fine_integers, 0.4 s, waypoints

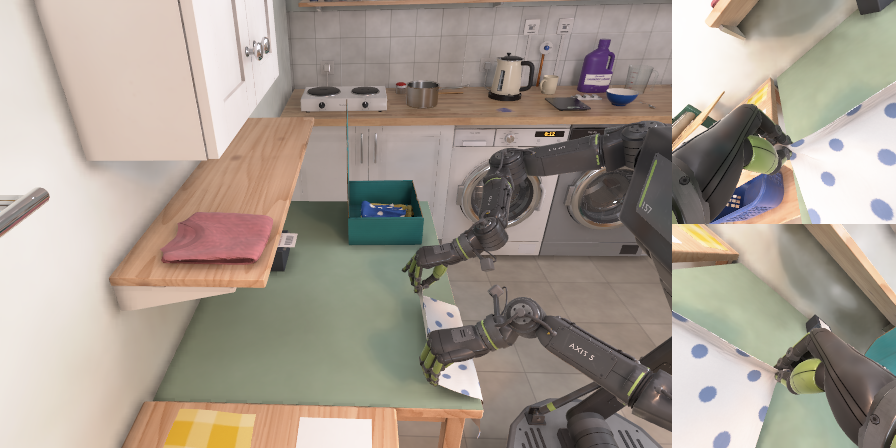R 581 -59 897, 31 0 -95, 95 -2 31, 0, tips 15 43 124, 22 50 126, 5 47 126, -12 47 122, -28 87 110. L 583 202 892, 30 1 -95, -95 -1 -30, 0, tips 14 -42 122, 22 -48 125, 5 -46 125, -13 -47 121, -28 -49 109. Base. Camera 727 852 1625, 6 -86 -51, -100 -5 -3
58097,-5891,89737,20673,20333,3270,0,1479,4331,12385,2197,5039,12565,450,4744,12570,-1226,4652,12165,-2809,8656,11005,58265,20240,89239,-20665,20447,-3058,0,1356,-4239,12215,2178,-4786,12489,494,-4601,12486,-1262,-4712,12137,-2778,-4900,10939,0,0,0

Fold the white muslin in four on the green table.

61104,-5976,90600,20418,20219,3628,0,2036,7975,10225,1821,2763,11375,498,3675,11960,-1234,4701,12172,-2769,8765,11000,61305,20263,89985,-20457,20241,-3431,0,2015,-7153,10460,1759,-2593,11305,495,-3598,11886,-1261,-4754,12162,-2781,-4924,10936,-19,4,1
